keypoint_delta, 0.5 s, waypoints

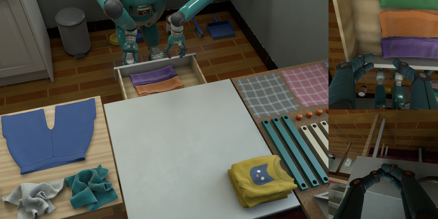R -169 1284 1297, -1 64 -77, 96 22 17, 0, tips 0 -5 145, 12 4 147, -12 5 146. L 88 1174 1287, 0 100 0, -96 0 -28, 43, tips 0 31 145, 12 -29 147, -12 -29 146. Base. Camera 1993, 2 79 61, 100 -2 0

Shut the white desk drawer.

R502500492t500502499i500498499m500499499 L500500500496500499504500501t500500499i500500499m500501500 B500500500
